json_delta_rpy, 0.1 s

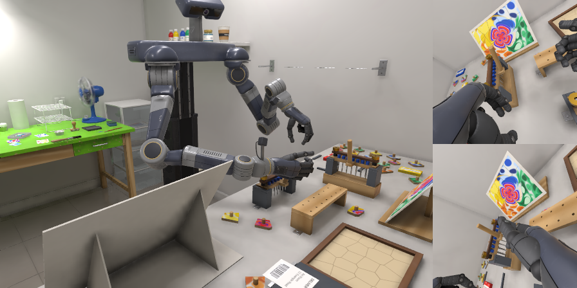R 520 62 164, -18 98 10, 94 20 -26, 0, tips 65 95 80, 23 79 104, 5 83 111, -13 77 106, -31 68 91. L 441 193 178, 0 0 -100, -96 -29 0, 31, tips 15 -24 124, 24 -70 126, 6 -70 125, -10 -40 66, -22 -39 59. Base. Camera 1007 -827 509, -69 66 -29, 70 72 -1

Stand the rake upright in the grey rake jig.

{"right": {"position": {"x": 4.4, "y": -6.3, "z": -1.3}, "thumb": {"thumb_x": -1.0, "thumb_y": 0.9, "thumb_z": 0.1}, "middle": {"middle_x": -0.1, "middle_y": 1.1, "middle_z": -0.1}}}
